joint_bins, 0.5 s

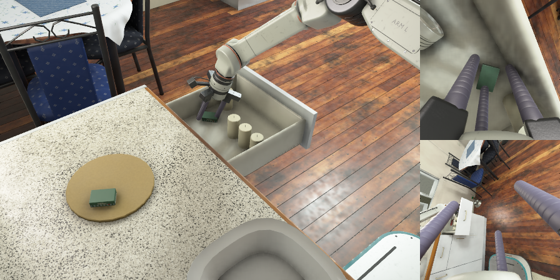R joints 137 122 58 129 79 58 -35, 529 -432 338, 80 40 -45, 46 -89 3, 116. L joints 101 -14 -29 63 39 -34 67, 787 330 22, 26 24 -94, 93 -32 18, 58. Torso joints 728. Camera -30 900 826, 60 -42 -68, -59 -81 -2

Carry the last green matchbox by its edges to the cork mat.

128 128 128 128 128 128 128 255 127 128 127 127 128 127 129 90 128
